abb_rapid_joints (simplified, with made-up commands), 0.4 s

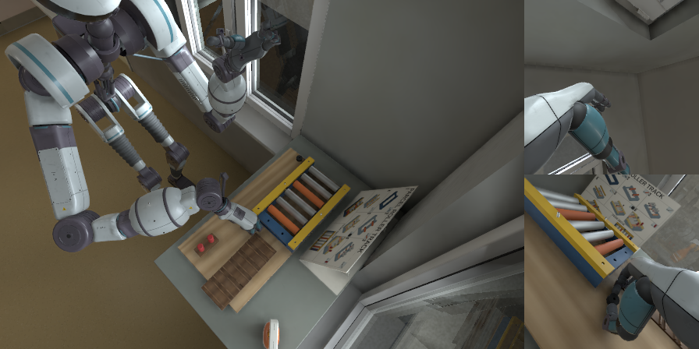R joints 70 35 -54 106 30 -76 42, 747 -71 810, 0 0 -100, 97 23 0, 9, tips 25 37 132, 27 78 134, 8 54 88. L joints 54 5 -5 139 11 -24 114, 585 126 1449, 18 -66 73, -78 -55 -30, 119, tips 21 14 152, 30 -130 154, 6 -130 154. Torso joints 435. Base. Camera 1028 -362 1937, -29 39 -87, 78 62 2
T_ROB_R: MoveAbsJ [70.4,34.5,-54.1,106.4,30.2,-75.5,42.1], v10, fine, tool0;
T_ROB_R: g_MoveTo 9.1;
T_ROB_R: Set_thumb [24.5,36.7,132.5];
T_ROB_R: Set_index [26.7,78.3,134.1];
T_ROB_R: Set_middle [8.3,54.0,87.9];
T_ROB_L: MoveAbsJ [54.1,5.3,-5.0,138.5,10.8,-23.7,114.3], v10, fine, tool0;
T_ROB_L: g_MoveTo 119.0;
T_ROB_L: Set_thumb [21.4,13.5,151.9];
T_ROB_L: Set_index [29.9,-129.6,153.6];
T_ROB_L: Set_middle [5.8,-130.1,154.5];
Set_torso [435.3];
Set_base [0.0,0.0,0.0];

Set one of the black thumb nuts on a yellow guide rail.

T_ROB_R: MoveAbsJ [71.1,34.6,-53.7,107.1,30.9,-76.8,42.0], v30, fine, tool0;
T_ROB_R: g_MoveTo 0.0;
T_ROB_R: Set_thumb [24.8,41.3,131.4];
T_ROB_R: Set_index [27.0,72.7,133.0];
T_ROB_R: Set_middle [9.3,53.9,81.2];
T_ROB_L: Set_thumb [21.3,13.5,151.9];
T_ROB_L: Set_index [29.9,-129.5,153.6];
T_ROB_L: Set_middle [5.8,-130.0,154.5];
Set_base [0.0,0.2,0.0];
